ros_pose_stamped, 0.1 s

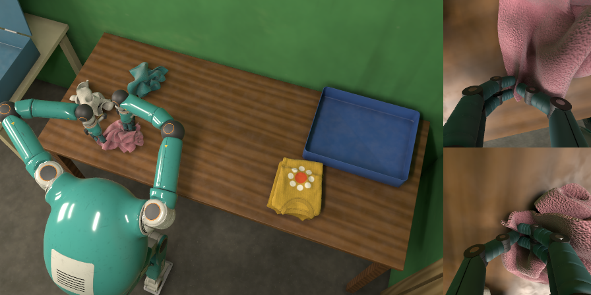R 509 114 17, 0 0 -100, -98 -18 -1, 0, tips 0 -5 141, 12 8 144, -12 7 144. L 395 227 17, 0 0 -100, -38 -93 -1, 0, tips 0 7 141, 12 -11 144, -12 -11 144. Base. Camera -288 -684 1775, 42 18 -89, 34 -94 -3
right_pose: {position: {x: 0.5094, y: 0.1143, z: 0.0172}, orientation: {x: -0.767, y: 0.642, z: -0.001, w: 0.002}}
right_gripper: {position: 0.0000}
right_thumb: {thumb_x: 0.0000, thumb_y: -0.0052, thumb_z: 0.1408}
right_index: {index_x: 0.0115, index_y: 0.0082, index_z: 0.1440}
right_middle: {middle_x: -0.0115, middle_y: 0.0074, middle_z: 0.1435}
left_pose: {position: {x: 0.3950, y: 0.2270, z: 0.0169}, orientation: {x: -0.981, y: 0.194, z: 0.000, w: 0.003}}
left_gripper: {position: 0.0000}
left_thumb: {thumb_x: 0.0000, thumb_y: 0.0066, thumb_z: 0.1411}
left_index: {index_x: 0.0115, index_y: -0.0105, index_z: 0.1439}
left_middle: {middle_x: -0.0115, middle_y: -0.0106, middle_z: 0.1442}
base: {forward: 0.0000, left: 0.0000, turn_left: 0.000}

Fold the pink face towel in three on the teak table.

right_pose: {position: {x: 0.5074, y: 0.1140, z: 0.0157}, orientation: {x: -0.767, y: 0.642, z: -0.001, w: 0.001}}
right_thumb: {thumb_x: 0.0000, thumb_y: 0.0072, thumb_z: 0.1349}
right_index: {index_x: 0.0115, index_y: -0.0042, index_z: 0.1392}
right_middle: {middle_x: -0.0115, middle_y: -0.0041, middle_z: 0.1390}
left_pose: {position: {x: 0.3942, y: 0.2248, z: 0.0159}, orientation: {x: -0.981, y: 0.194, z: 0.000, w: 0.002}}
left_thumb: {thumb_x: 0.0000, thumb_y: -0.0069, thumb_z: 0.1343}
left_index: {index_x: 0.0115, index_y: 0.0019, index_z: 0.1392}
left_middle: {middle_x: -0.0115, middle_y: 0.0029, middle_z: 0.1385}
base: {forward: -0.0001, left: 0.0000, turn_left: 0.000}
